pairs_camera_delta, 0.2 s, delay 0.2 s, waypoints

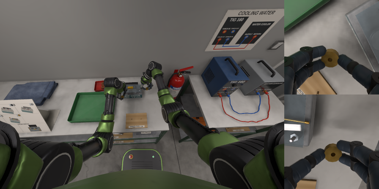R 41 -55 920, 8 51 85, 94 -31 10, 17, tips 0 -17 144, 12 16 146, -12 17 146. L -164 16 875, -5 60 80, 56 -65 52, 16, tips 0 17 143, 12 -16 146, -12 -16 146. Base. Head 0 57. Camera 1720, 0 -54 -84

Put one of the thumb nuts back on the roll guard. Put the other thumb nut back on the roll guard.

R: position x=-56 y=+0 z=-18 rotation rx=+0.1 ry=-13.2 rz=-20.7 grip=-15 thumb thumb_x=+0 thumb_y=+15 thumb_z=-6 index index_x=+0 index_y=-11 index_z=-5 middle middle_x=+0 middle_y=-14 middle_z=-6 | L: position x=-10 y=-101 z=+26 rotation rx=+0.2 ry=-4.4 rz=-7.0 grip=-15 thumb thumb_x=+0 thumb_y=-25 thumb_z=-13 index index_x=+0 index_y=+22 index_z=-10 middle middle_x=+0 middle_y=+23 middle_z=-10 | base forward=+0 left=+0 turn_left=+0.0 | head pan=-0.1 tilt=-0.1
